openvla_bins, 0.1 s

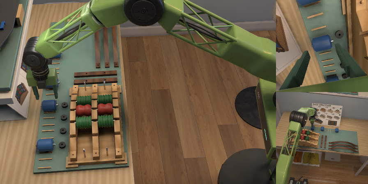R -378 19 1520, -1 68 73, 100 -6 7, 66. Base. Camera 2001, 1 -68 -73

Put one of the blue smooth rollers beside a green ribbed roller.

128 131 132 128 128 128 162 128 128 128
